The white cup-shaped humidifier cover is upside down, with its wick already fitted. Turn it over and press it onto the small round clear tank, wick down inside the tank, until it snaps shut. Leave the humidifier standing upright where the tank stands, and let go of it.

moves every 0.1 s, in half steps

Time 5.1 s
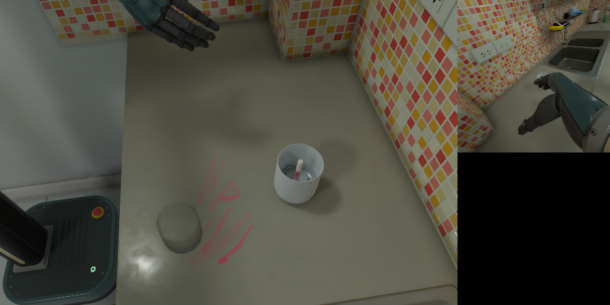C556 R484593388566566535549496413096t515488623i521606624m504606625r487607622l472604602e435531319

R496500502
R502506490
R511514471502502499500
R523526444501506497500
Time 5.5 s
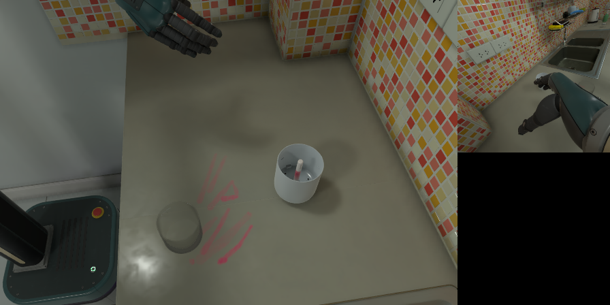C556 R485595384567566535548497413096t515488623i521606624m504606625r487607622l472604602e436531317

R531536422503508497500
R536542411503508497500
R538544406503510497500
R538544406503510497500
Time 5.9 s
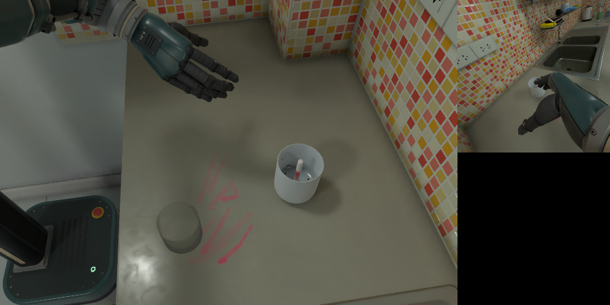C556 R493603365570564531543497410096t515488623i521606624m504606625r487607622l472604602e435536304

R537544408505510496500
R537544408505510496500e489524441
R538544406503510497500
R538544406502510495500
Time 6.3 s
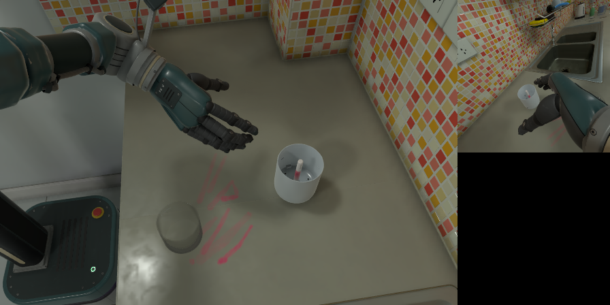C556 R500611347574561529537499407096t515488623i521606624m504606625r487607622l472604602e433541292

R538546406503508497500
R537542408503508497500
R534538416503508497500
R523528439501508497500
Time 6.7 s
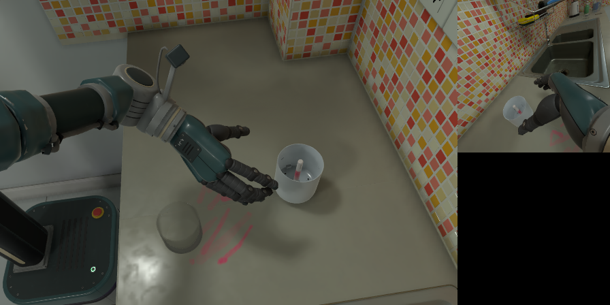C556 R509621326577559525531500405096t515488623i521606624m504606625r487607622l472604602e430548282

R513516466
R503504488
R499500498
hold
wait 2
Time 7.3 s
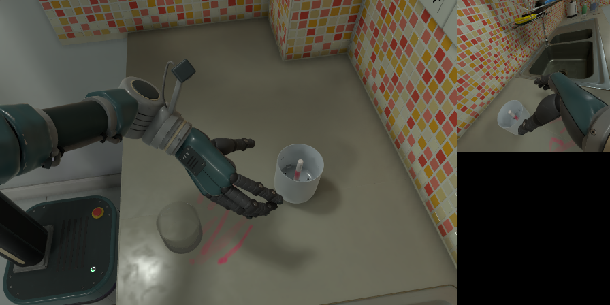C556 R510623323577559524530500405096t515488623i521606624m504606625r487607622l472604602e429549281

hold
R496498502
R495496502
hold
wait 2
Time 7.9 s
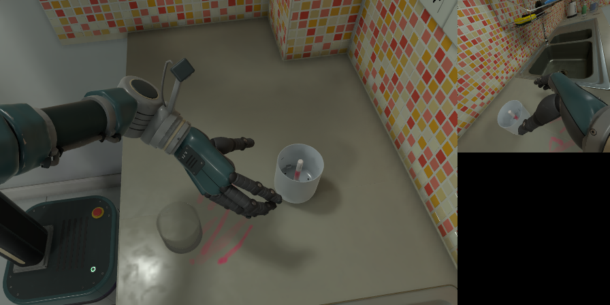C556 R510623323577559524530500405096t515488623i521606624m504606625r487607622l472604602e429549280

R511512510
R524526520
R544546533
R554556537
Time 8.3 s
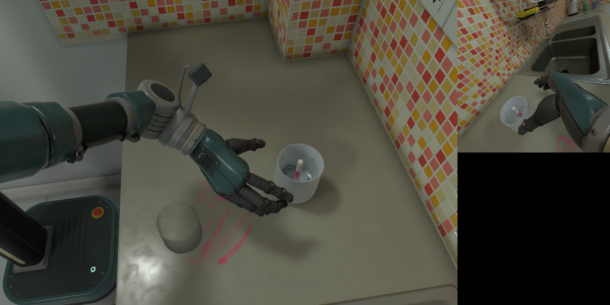C556 R517629327577559524530500405096t515488623i521606624m504606625r487607622l472604602e432553286

R554556537
R547546531502500499500
R539534522
R530526513t500502501i500498501m500497500r500497500l500498501
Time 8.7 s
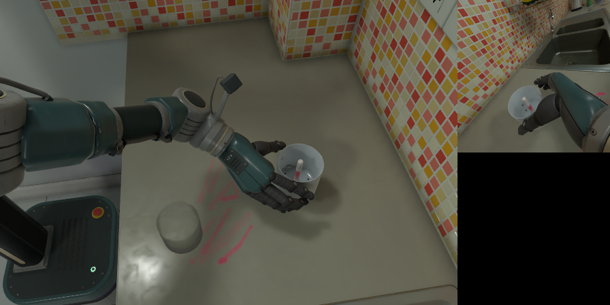C556 R526638332577558525530500405096t515488623i521606624m504606625r487607622l472604602e437562297

R519516507t500505501i500495501m500495500r500495500l500497502
R509508505t500504501m500495500r500495500
Rt500504501i500494500m500495500r500495500
Rt500501500i500495500m500495500r500495500l500497502
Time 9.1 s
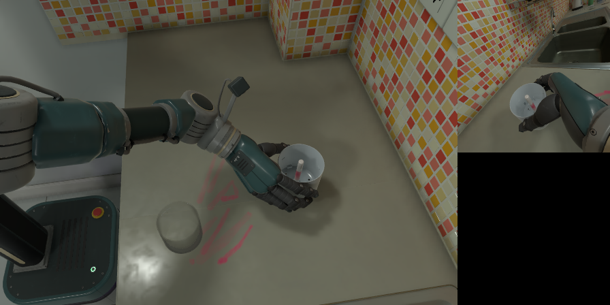C556 R529641333577558525530500405093t515492624i521600625m504601625r488601622l472601604e437565300

Ri500495500m500495500r500495500l500496502
Ri500495500m500495500r500495500
Ri500495500m500495500r500495500l500498501
Ri500495500m500495500r500495500l500498501
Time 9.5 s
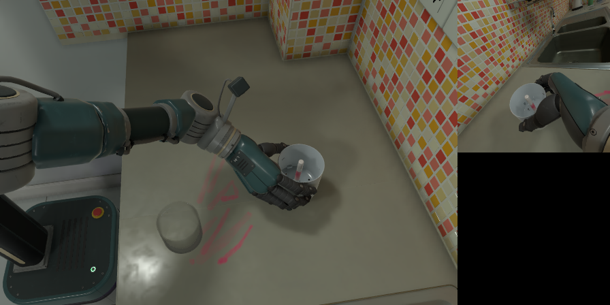C556 R529641333577558525530500405085t515493624i521592625m504593625r488593622l472597606e437565300

Ri500495500m500495500r500495500
Ri500495500m500495500r500495500l501497501
Ri500499500m500495500r500495500l501496502
Ri500501500m500495500r500495500
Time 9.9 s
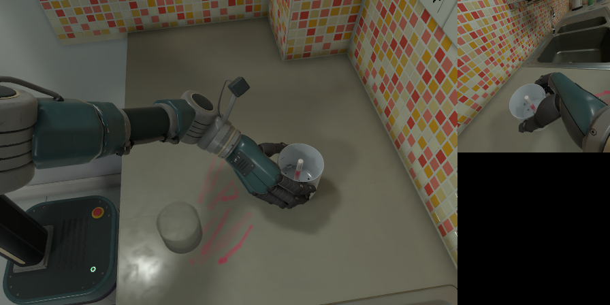C556 R529641333577558525530500405082t515492624i521589625m504589625r488587622l473593608e437565300

R497488503496500502500t500512502i500495500m500499500r500496500l500495502
R497476503493498503500t500526503i500488500m500496500r500497500l500493501
R496466511480492514500t501538501i500482499m500492499r500496500
R494466516463484526500t501537500i500481499m500490498r500495500
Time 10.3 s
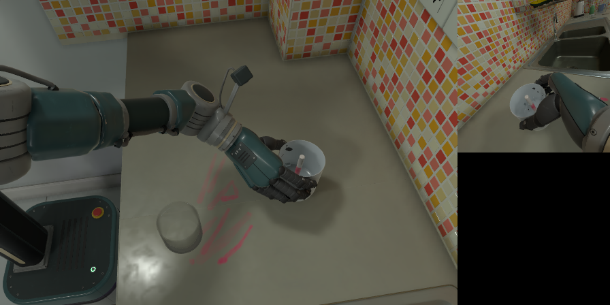C556 R529637334574563522532496405078t515496625i521589625m504590626r488586622l473586609e438562300

R493470523449478537500t501535500i499480499m500489499l500499500e505466526
R493480523442476542500e507478534
R492490526440474543500e509498540
R492496526440474543500e508502547
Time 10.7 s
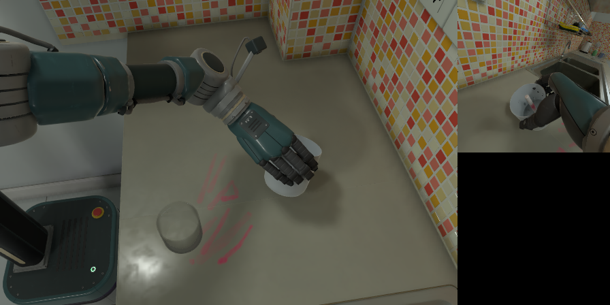C556 R527634338551586504552473419077t516497625i520589625m503589626r487586622l473585609e439556306

R487510526439474545500e509518553
R487512526437474544500e509524562
R485522525437472544500
R485526525438472543500e502552563
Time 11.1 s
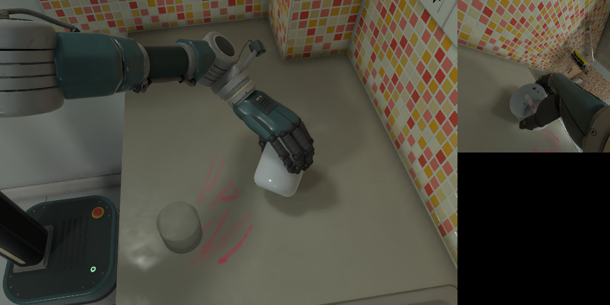C556 R524637341524593472575463445077t516497625i520589625m503589626r487585622l473585609e440560318

R486530522442474542500e497568556
R481540517446478540500
R486532513458482528500t499534500r501494499
R489518509474488516500
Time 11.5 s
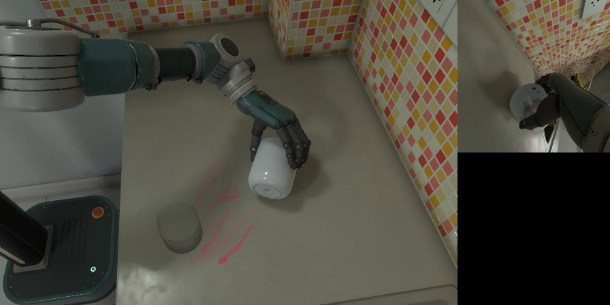C556 R521644344507581442591471471077t516497625i520589625m503589626r487585622l473585609e440571330

R493506503488494508500e495518513
Re497514503
hold
hold
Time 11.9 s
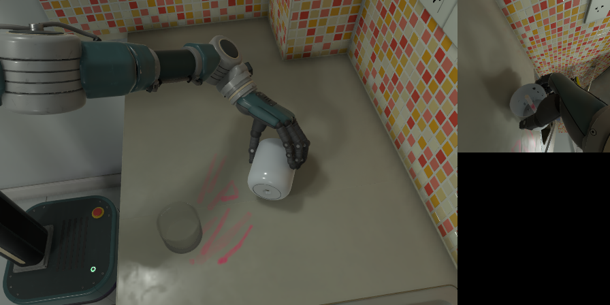C556 R521645344506578438593473475077t516497625i520589625m503589626r488585621l473585609e439573331

R496502502
R496504502t498534500
R498508501
R498508501t498525501i500485500m501492499r500496500
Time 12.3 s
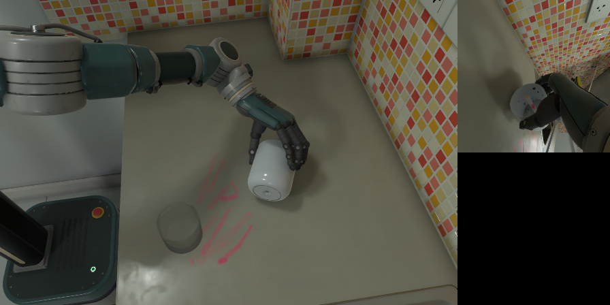C556 R521646344506578438593473475077t515497625i520589625m503589626r487585621l473585609e439573331

R496506502t500508501i500495500m500497500r500498500
R496502502t500499500i500501500m500501500r500501500l500501500
Ri500501500m500501500r500501500l500502500
Rt500499500i500502500m500502500r500502500
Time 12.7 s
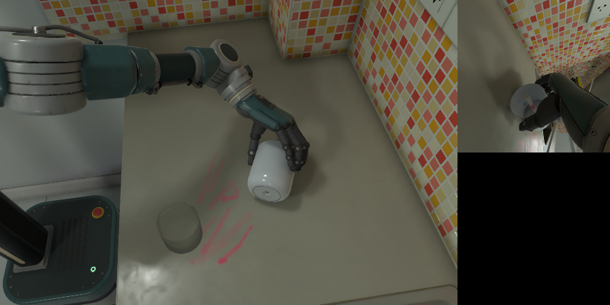C556 R521647344506578438593473475082t515494624i521591625m504591626r487587622l473587609e439574332

Rt501499500i500502500m500502500r500503500
Rt501495499i500507500m500508500r500507500l501503500
Rt500494499i500514499m500515500r500514500l500512496
Rr500516500l500512495
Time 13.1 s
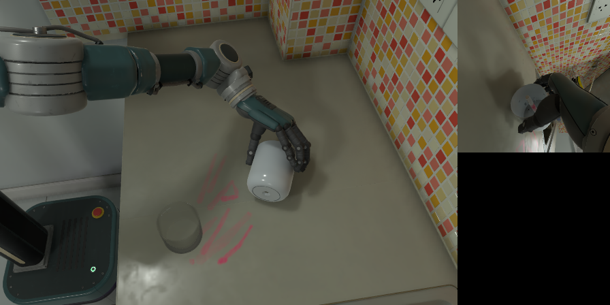C556 R521647344506578438593473475096t516489623i521603625m503603626r487598622l473595607e439575332

Rm500507499l499510495
Rr500506500l499507496
Rl499506497
Rl499506497
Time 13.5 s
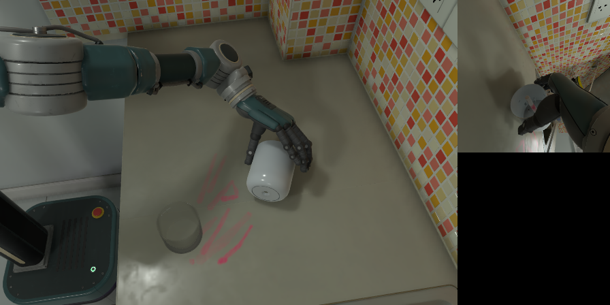C556 R521647344506578438593473475096t515488623i521606624m503606625r487607622l473601604e439574332

hold
hold
hold
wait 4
R497496497514498498500
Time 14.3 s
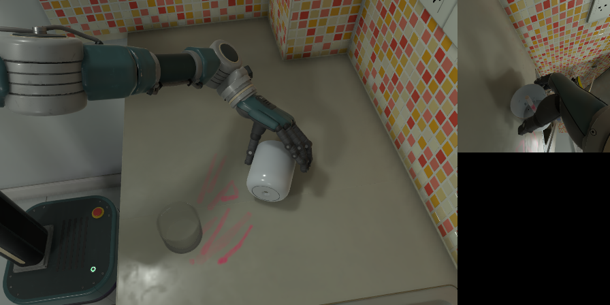C556 R521647344506578438593473475096t515488623i521606624m503606625r487607622l472604602e439574332

R497494493531494495500
R499492483551492492500
R495494480567488492500
R496494477576488489500
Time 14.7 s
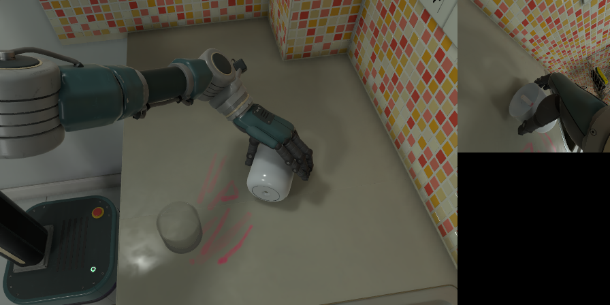C556 R521647342514595472593478472096t515488623i521606624m503606625r487607622l472604602e440567312

R495496478578486488500
R495500480576486489500
R496502482575486490500
R499504483570488490500
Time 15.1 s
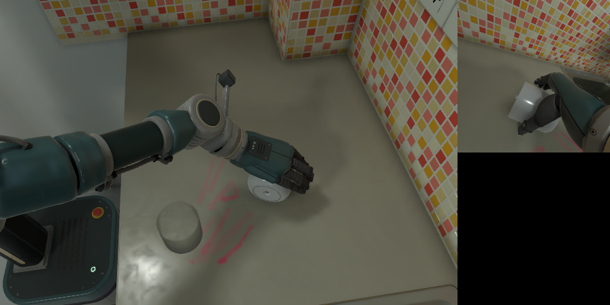C556 R520647340521596519594485470096t515488623i521606624m503606625r487607622l472604602e432568286

R499506483564490491500
R497506488546492494500
R497504493527496496500
R498500501512498497500
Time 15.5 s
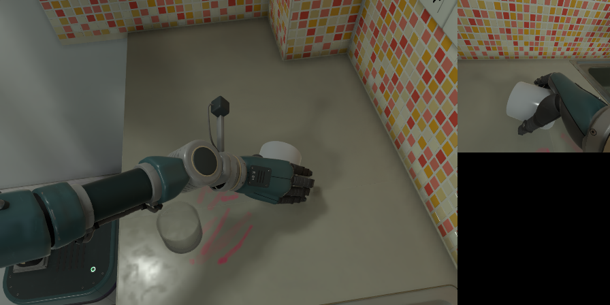C556 R520648338523583551595491472096t515488623i521606624m503606625r487607622l472604602e425575276

hold
R498498501
hold
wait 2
R501498502
